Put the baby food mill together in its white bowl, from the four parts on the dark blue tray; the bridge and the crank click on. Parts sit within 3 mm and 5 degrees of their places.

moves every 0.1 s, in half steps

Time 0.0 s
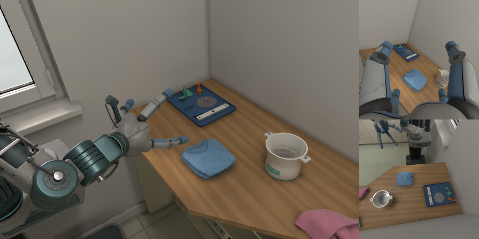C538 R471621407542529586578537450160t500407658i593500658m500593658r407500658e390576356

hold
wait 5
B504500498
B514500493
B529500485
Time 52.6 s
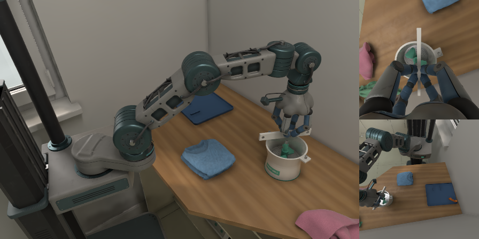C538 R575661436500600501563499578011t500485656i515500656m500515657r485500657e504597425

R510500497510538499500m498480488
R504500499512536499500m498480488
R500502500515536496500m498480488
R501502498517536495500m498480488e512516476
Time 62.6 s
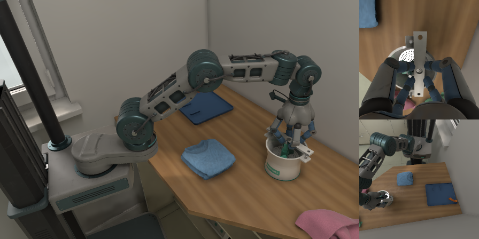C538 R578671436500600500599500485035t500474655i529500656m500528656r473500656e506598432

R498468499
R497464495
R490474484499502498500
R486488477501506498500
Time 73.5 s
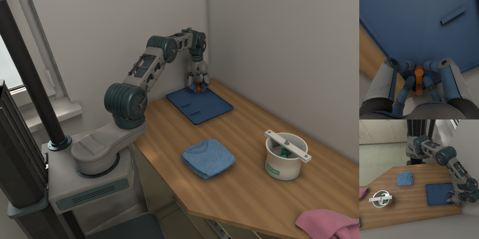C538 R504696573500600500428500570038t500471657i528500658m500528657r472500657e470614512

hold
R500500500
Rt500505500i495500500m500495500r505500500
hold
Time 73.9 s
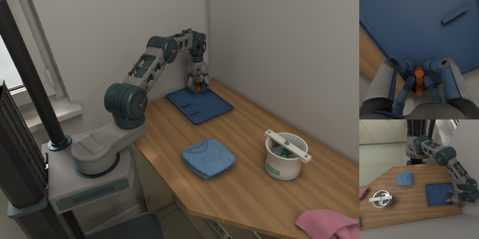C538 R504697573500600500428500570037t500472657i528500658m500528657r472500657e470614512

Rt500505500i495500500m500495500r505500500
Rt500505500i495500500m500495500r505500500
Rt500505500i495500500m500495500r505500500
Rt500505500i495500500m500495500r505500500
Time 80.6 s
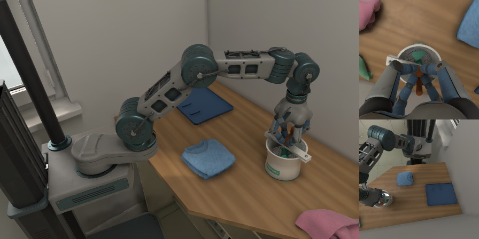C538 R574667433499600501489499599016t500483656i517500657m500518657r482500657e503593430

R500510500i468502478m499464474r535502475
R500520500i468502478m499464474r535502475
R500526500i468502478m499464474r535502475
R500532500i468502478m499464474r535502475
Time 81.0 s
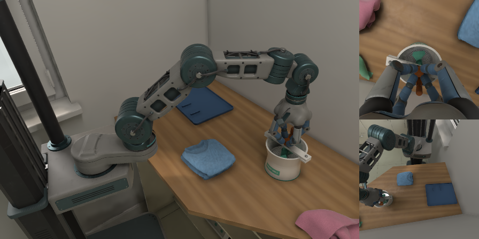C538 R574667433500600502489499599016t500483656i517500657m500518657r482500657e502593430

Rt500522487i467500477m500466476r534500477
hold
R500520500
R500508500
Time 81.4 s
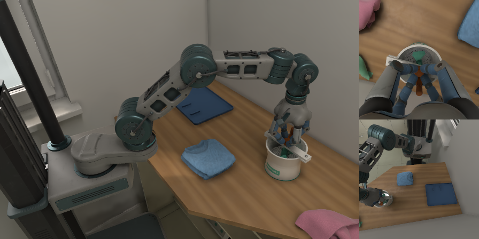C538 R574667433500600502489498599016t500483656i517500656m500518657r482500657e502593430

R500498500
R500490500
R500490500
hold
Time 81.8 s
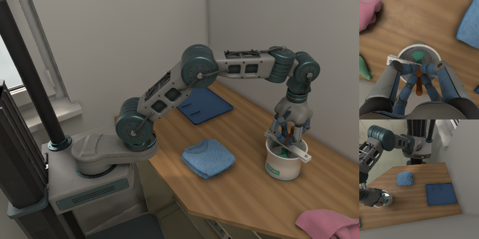C538 R574666433499600501489499599016t500483656i517500656m500518657r482500657e503593430

hold
hold
R501504502
R501510502t500517491i474500484m500473484r527500484
Rt500506497i491500495m500490495r510500495
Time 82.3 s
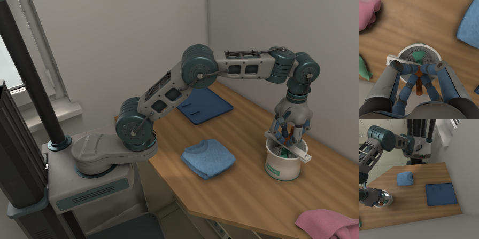C538 R574667433499600501489499599016t500483656i517500656m500518657r482500657e503593430

Rt500499500i501500500m500501500r499500500
Rt500497500i503500500m500503500r497500500
Rt500496500i504500500m500505500r495500500
Rt500491500i509500500m500509500r491500500
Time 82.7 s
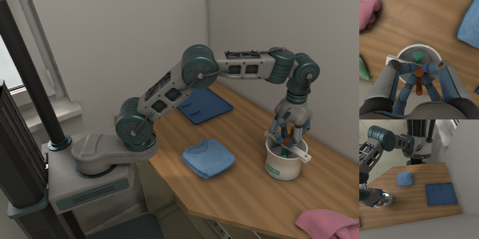C538 R574667433499600501489499599023t500479657i521500657m500521657r479500657e503593430

Rt500491500
Rt500495500m500505500r495500500
R499496498t500499501
R499474498t500500501
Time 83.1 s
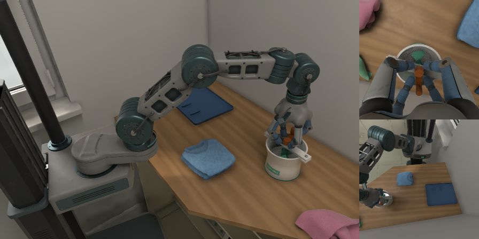C538 R574667433499600501489499599038t500472657i528500657m500529657r471500657e503593430

R500452500501502498500t500493500i507500500m500507500r493500500
R495442505507502486500t500481500i519500500m500519500r481500500
R490444515510500475500t500481500i520500500m500519500r480500500
R480450526513500470500t500487500i514500500m500514500r486500500
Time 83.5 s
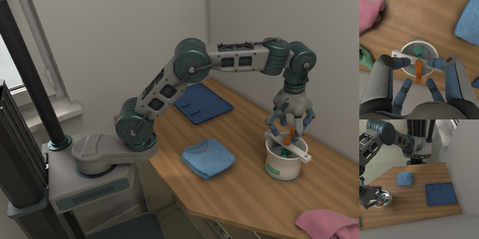C538 R573656435509599505489496599068t500456658i543500657m500543658r457500657e496586429

R477460539514500467500
R475470546514500467500
R472474551514500467500
R471482553514500467500
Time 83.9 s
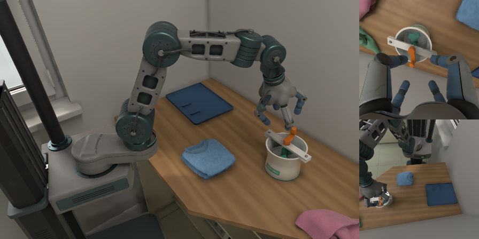C538 R569649444532594514488489599079t500451657i549500657m500549657r451500657e477575430

R471488553514500467500
R469492554514500469500
R469494554513500470500
R471496553512500468500
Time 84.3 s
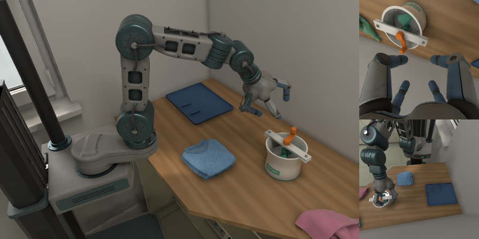C538 R564647455551583522485483597080t500451657i549500657m500549657r451500657e461570432

R472498551513500470500
R477500544512500474500
R483500536509500479500
R488500526507500486500
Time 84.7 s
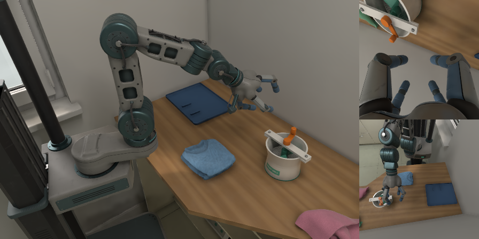C538 R559646466568567529481478596080t500451657i549500657m500549657r451500657e452569434

R492500515504500491500
R496502507
hold
hold
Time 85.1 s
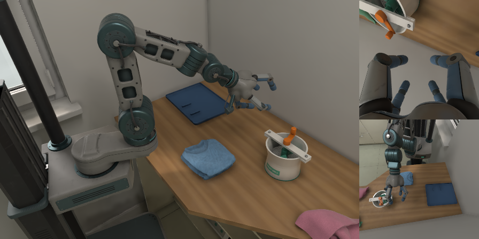C538 R558646468571564530480478595080t500451657i549500657m500549657r451500657e450569435

hold
hold
hold
hold
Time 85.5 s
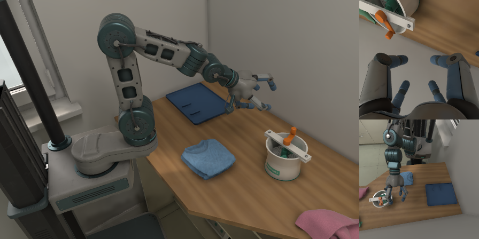C538 R558646468571564530480478595080t500451657i549500657m500549657r451500657e450569435

hold
hold
hold
hold
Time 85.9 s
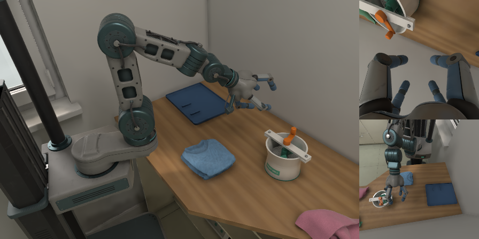C538 R558646468571564530480478595080t500451657i549500657m500549657r451500657e450569435

done
